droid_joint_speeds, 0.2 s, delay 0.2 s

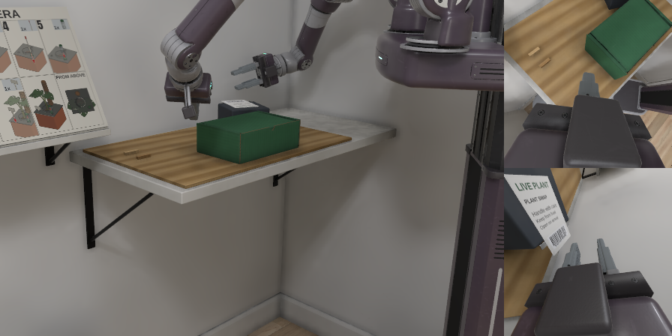R joints 50 58 49 43 -90 -72 -57, 529 -413 145, 83 49 -27, 26 10 96, 35. L joints 5 58 27 55 -124 -58 47, 563 76 143, 4 -70 -71, -100 -4 -1, 0. Torso joints 854. Base. Camera 278 1430 434, 10 -95 -29, -99 -12 3

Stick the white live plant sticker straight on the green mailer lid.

[-0.01, 0.70, -0.47, -0.40, 0.00, -0.05, 0.12, 0.63, 0.00, -0.01, 0.01, 0.01, 0.00, 0.00, -0.01, 1.00, 0.001, 0.000, 0.000, 0.00]
